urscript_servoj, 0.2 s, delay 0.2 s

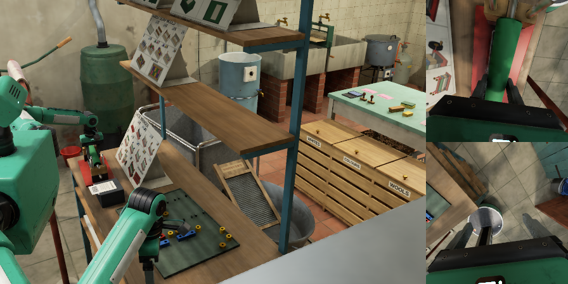R joints 72 53 -52 116 -90 115 -120, 506 -278 1186, 0 0 -100, 0 -100 0, 110. L joints 91 128 -111 88 90 -71 -108, 95 814 957, -1 -1 -100, -93 -37 1, 39. Torso joints 744. Base. Camera 621 -1097 1957, 5 90 -44, 100 -5 0
servoj([1.2531, 0.9164, -0.9120, 2.0204, -1.5745, 2.0150, -2.1023]) # right
rq_move(0) # right
servoj([1.5904, 2.2323, -1.9324, 1.5408, 1.5673, -1.2331, -1.8810]) # left
rq_move(164) # left
set_torso([0.744])
set_base([0.000, 0.000, 0.0000])

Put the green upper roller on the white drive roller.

servoj([1.2532, 0.9156, -0.9124, 2.0203, -1.5748, 2.0152, -2.1015]) # right
servoj([1.5897, 2.2310, -1.9328, 1.5391, 1.5691, -1.2340, -1.8822]) # left
rq_move(136) # left
